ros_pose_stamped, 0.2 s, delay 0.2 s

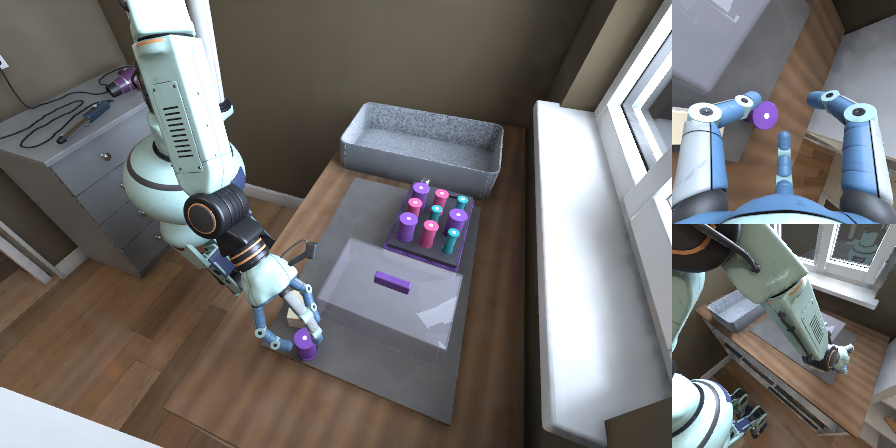R 471 -352 109, 65 -25 -71, 2 -94 35, 59, tips 0 -38 147, 33 19 147, -33 19 146. Base. Camera 613 -547 638, -26 62 -74, 93 37 -1
pose: {position: {x: 0.4708, y: -0.3523, z: 0.1087}, orientation: {x: 0.922, y: 0.069, z: 0.343, w: 0.164}}
gripper: {position: 0.0595}
thumb: {thumb_x: 0.0000, thumb_y: -0.0376, thumb_z: 0.1469}
index: {index_x: 0.0325, index_y: 0.0191, index_z: 0.1467}
middle: {middle_x: -0.0326, middle_y: 0.0193, middle_z: 0.1464}
base: {forward: 0.0000, left: 0.0000, turn_left: 0.000}

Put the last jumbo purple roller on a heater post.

pose: {position: {x: 0.4706, y: -0.3525, z: 0.0777}, orientation: {x: 0.923, y: 0.069, z: 0.342, w: 0.163}}
thumb: {thumb_x: 0.0000, thumb_y: -0.0382, thumb_z: 0.1465}
index: {index_x: 0.0330, index_y: 0.0191, index_z: 0.1466}
middle: {middle_x: -0.0332, middle_y: 0.0198, middle_z: 0.1463}
